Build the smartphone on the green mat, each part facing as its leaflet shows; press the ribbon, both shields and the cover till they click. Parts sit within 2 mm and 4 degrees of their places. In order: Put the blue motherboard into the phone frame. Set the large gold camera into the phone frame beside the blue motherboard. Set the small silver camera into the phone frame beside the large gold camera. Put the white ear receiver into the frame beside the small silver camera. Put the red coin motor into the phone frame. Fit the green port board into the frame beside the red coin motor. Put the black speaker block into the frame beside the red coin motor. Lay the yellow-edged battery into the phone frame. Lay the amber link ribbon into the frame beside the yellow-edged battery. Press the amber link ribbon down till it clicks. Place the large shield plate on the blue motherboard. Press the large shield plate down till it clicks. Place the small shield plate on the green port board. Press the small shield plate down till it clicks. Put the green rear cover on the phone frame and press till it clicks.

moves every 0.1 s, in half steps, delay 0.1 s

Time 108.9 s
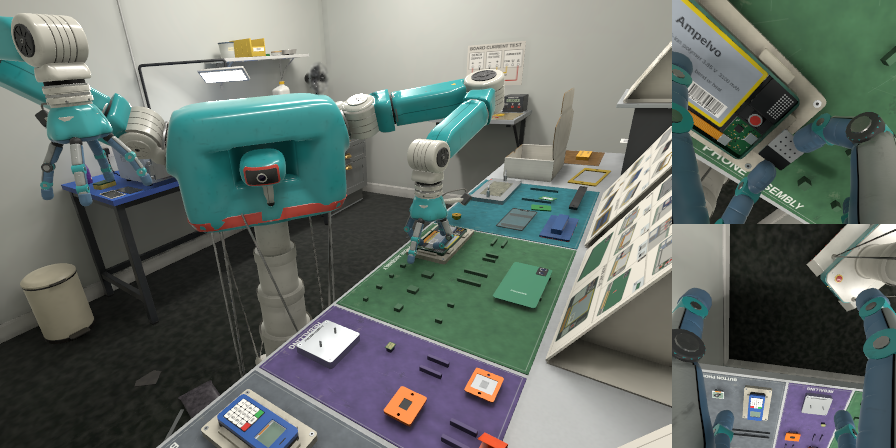C523 R398541401500600500596500529126t500427623i572500623m500572623r428500623e337483440 L544605457501600499579499438023t500518611i583500618m500482611r417500618e590526507

L495504525
hold
hold
L499502498504500503500
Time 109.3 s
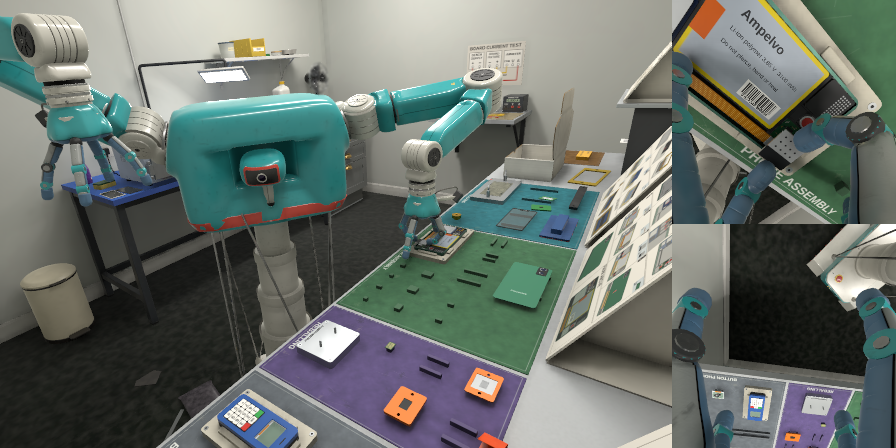C523 R398541401500600500596500529126t500427623i572500623m500572623r428500623e337483440 L543607464501600499580499439023t500518611i583500618m500482611r417500618e590526511

L499508498505498504500
L499510498
L500508500501500502500
hold
